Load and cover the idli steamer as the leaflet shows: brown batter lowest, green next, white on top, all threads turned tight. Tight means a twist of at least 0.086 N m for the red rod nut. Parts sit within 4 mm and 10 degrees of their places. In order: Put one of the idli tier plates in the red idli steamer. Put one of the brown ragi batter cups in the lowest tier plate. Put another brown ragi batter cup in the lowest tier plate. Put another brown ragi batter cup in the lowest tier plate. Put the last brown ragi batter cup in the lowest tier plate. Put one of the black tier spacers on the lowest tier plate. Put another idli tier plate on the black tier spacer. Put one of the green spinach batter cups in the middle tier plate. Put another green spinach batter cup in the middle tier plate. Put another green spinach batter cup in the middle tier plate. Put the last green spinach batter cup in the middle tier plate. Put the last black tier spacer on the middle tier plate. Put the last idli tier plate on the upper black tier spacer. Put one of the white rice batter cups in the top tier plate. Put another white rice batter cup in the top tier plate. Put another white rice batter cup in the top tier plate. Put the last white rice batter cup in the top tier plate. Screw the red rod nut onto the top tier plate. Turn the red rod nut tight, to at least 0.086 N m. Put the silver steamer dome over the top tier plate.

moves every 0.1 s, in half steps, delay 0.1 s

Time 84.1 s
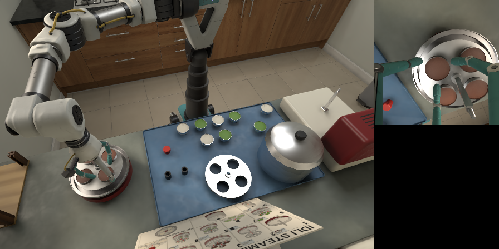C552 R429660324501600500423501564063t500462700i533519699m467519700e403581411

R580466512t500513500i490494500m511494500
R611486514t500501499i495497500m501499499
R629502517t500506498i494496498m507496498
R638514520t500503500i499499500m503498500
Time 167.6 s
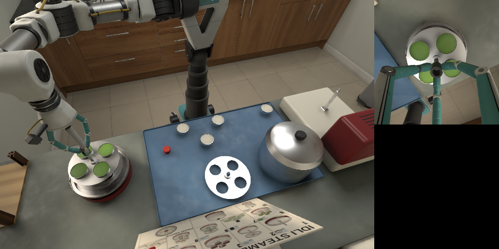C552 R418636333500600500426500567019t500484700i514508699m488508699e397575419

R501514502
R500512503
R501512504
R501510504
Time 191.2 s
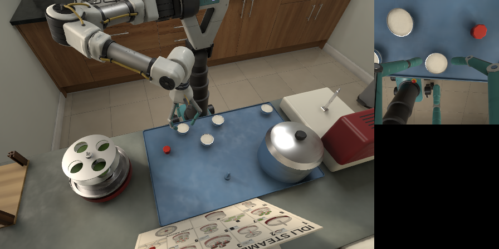C552 R493667384500600501401500517065t500461699i534519700m466520699e410574406

hold
R500508503
R498520501
R498536501
R500546503t500502500i498499500m502499500
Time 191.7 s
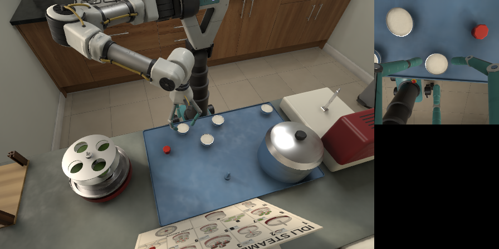C552 R493668384500600500401500517065t500461699i534519700m466520699e410574406

R500546503t500504499i494497499m506497499
R500538503497500500500t500502500i498499500m502499500
hold
R503510503
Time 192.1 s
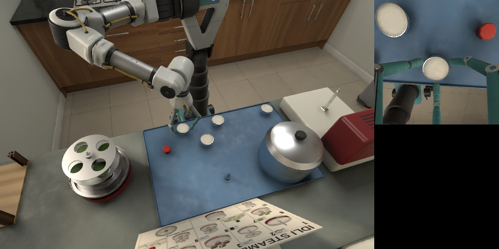C552 R493675384500600500401500517058t500464699i530517699m470518699e411577405

Re498498501
R503500503500500500500t500503500i497498500m502498500
Rt500505500i495497500m504497500
Rt500505500
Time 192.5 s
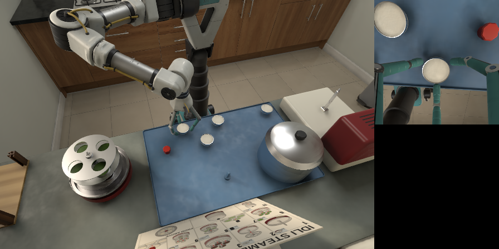C552 R493677384500600500401500517059t500464699i531518700m469518699e411577404

Rt500505500i495497500m504498500
Rt500499500i495497500m504498500
Rt500501500i498499500m501500500
Rt500506499i493496498m506497499
Rt500511497i489494496m511494497
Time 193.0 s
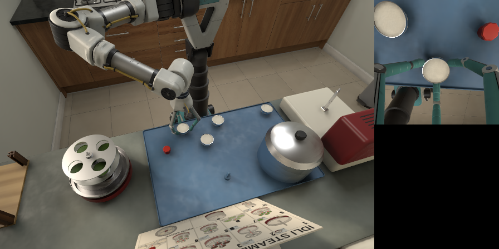C552 R493677384500600500401500517051t500467700i527515700m473516700e411577404

Rt500510498
Rt500508498i490493497m511493497
hold
hold
R501482502m510493497
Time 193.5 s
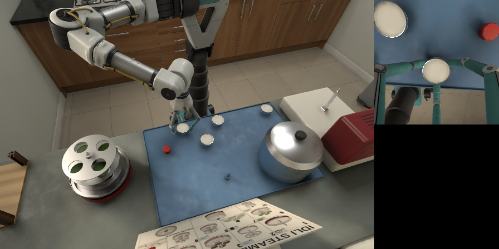C552 R493677384500600500401500517048t500469699i526515699m473516699e411577404

R500466503
R495438497
R484418490
R462402472
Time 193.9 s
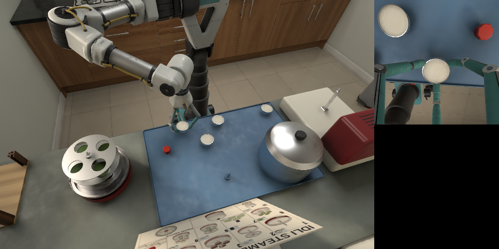C552 R493672383500600500401500517048t500469699i526515699m473515699e410576405

R438396456
R417400442
R405410434e447504555
R397420428e457504548
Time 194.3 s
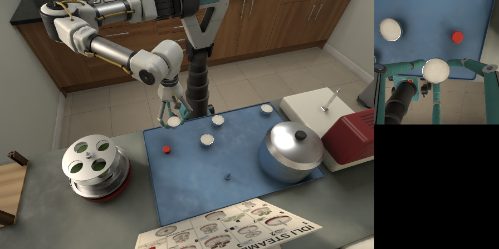C552 R483656376501600500401501517048t500469699i526515699m473515699e403575412

R394428425
R392434422
R390440420
R388444420
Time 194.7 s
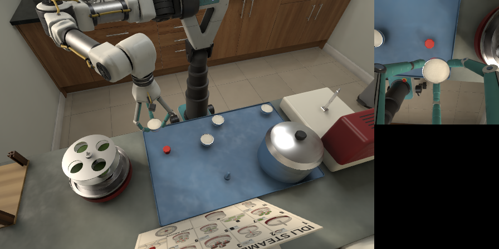C552 R466645363501600500401501517048t500469699i526515699m473515699e397575419

R386444419
R386446419e498492504
R386446419e503484500
R386448419
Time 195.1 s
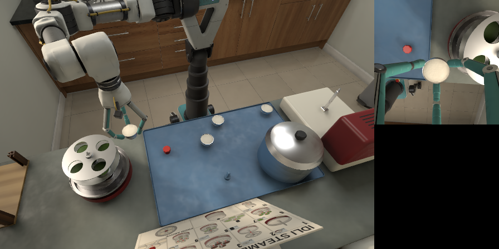C552 R448637350501600500401501517048t500469699i526515699m473515699e395576422

R386452419
R385458417
R385466417
R386482419
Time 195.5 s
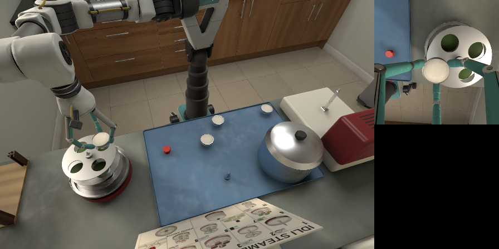C552 R429630336501600500401501517048t500469699i526515699m473515699e397573420

R392500422
R413528440
R442548461
R470558481
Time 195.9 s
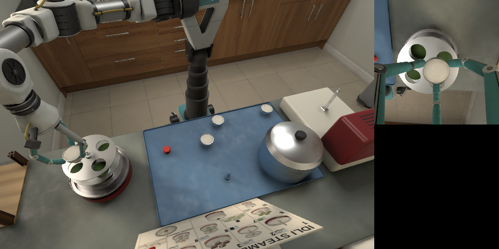C552 R413631324501600501401501517048t500469699i526515699m473515699e403571414

R488556495
R497550500
R501542502
R503528503
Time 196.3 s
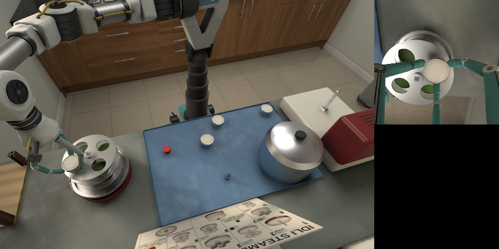C552 R410640323500600500401500517048t500469699i526515699m473515699e403574412

hold
hold
hold
hold
hold
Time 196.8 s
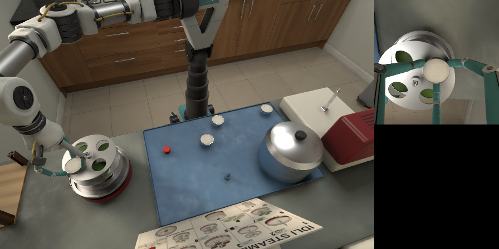C552 R410644322500600500401500517048t500469699i526515699m473515699e403576413

hold
R502494506i491493498m509492497
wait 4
Rt500504499i495497499m505497499
Rt500501500i500500501m500500501
Rt500499500i501500500m499500500
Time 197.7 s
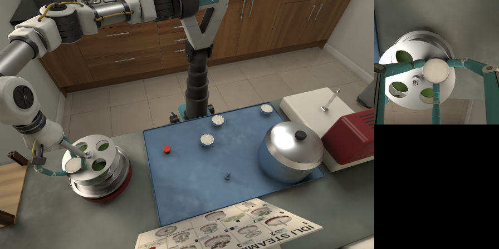C552 R410643323500600500401500517049t500468699i526515699m473515699e402576413

Rt500498500i501501500m499500500
Rt500498500i502501499m498501499
Rt500497500i502501500m498501500
R503498503t500496500i505503500m496503500
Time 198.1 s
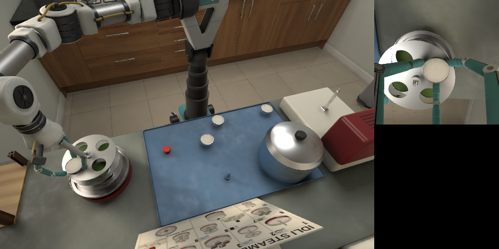C552 R410643323500600500401500517053t500466699i528516700m471516699e402575413

Ri505503500m496503500
hold
hold
R501490504
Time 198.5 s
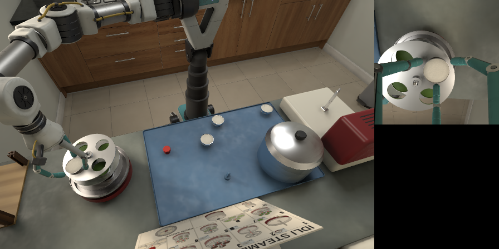C552 R411643322500600500401500517064t500462699i533519700m467519699e403576413

R501478504
R507460508e507484496
R515444511500496500500
R538442520500492500500
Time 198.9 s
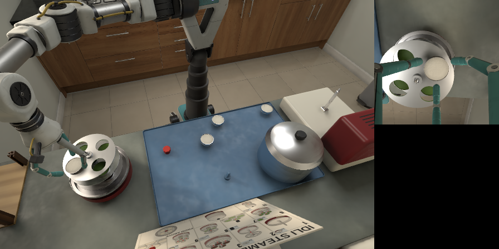C552 R411640323500600500401500517064t500462699i533519700m467519699e403575413

R569454533500488500500
R598476545501484502500t500499500
R616494553501482502500
R625510558500482500500
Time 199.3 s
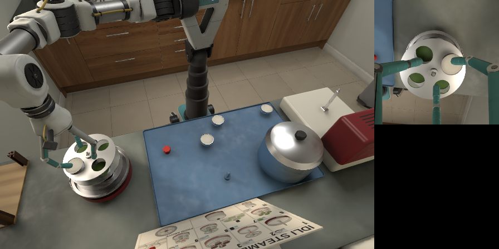C552 R421634327500600499401500510064t500462699i533519700m467519699e402572414

R628520558502482499500e497504503
R628524558502484499500e502502499
R628528558502484499500e509500489
R628532558502484499500e511502488
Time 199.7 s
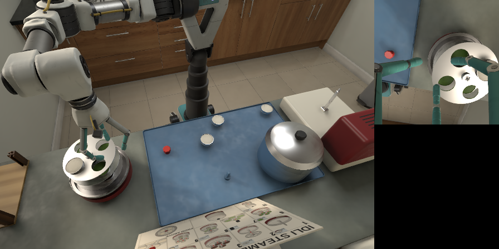C552 R441637335499600500400499501064t500462699i533519700m467519699e401573415

R626534559502484499500e515500484
R626534559500484497500e521498479
R628534558500484497500
R628534558500484497500
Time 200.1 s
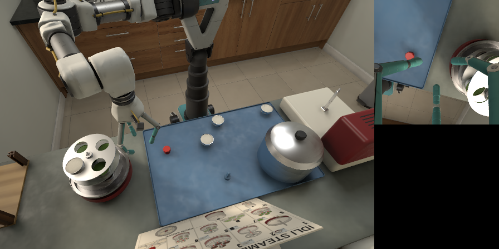C552 R461643344499600500400499492064t500462699i533519700m467519699e403572413

R627536557502484499500
R625536558500484500500
R625538558500484500500e554490458
R625540558499486498500
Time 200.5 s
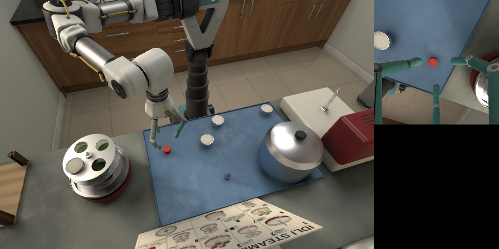C552 R481649353499600500401499483064t500462699i533519700m467519699e410571407

R624542556500486497500
R624544556502484499500
R623544555502484499500
R616548553502484499500e580504454
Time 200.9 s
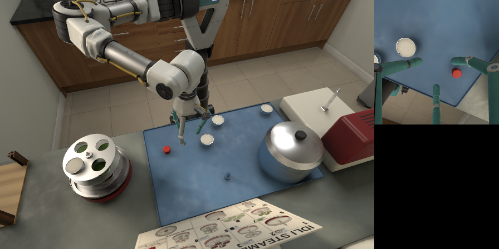C552 R501656361499600500403499475064t500461699i533519700m467519699e420569400

R603548548499486498500e571502462
R580544539499488498500
R556540528499490498500
R533530516
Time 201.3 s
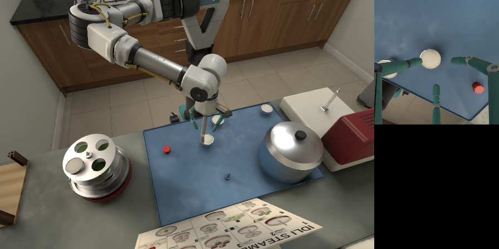C552 R516664368499600500405499468064t500461699i533519700m467519699e433569393

hold
hold
hold
R501498504
hold
